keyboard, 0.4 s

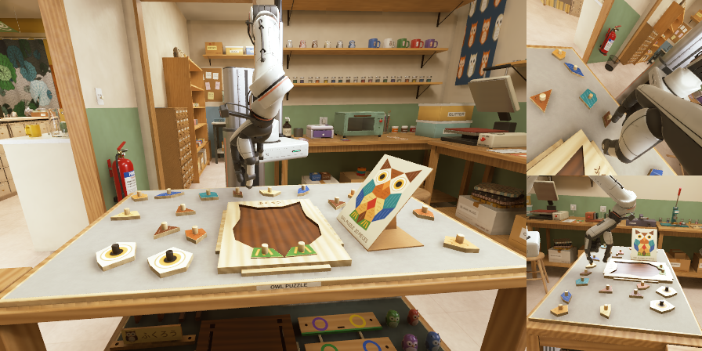R -61 214 714, -1 100 -1, -44 1 90, 26, tips 21 33 177, 22 99 178, 9 62 106, -14 57 94, -31 56 84. Base. Camera 1119, 0 27 96, 100 1 0

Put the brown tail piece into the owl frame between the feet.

> a17 f4 w39 e10 x1
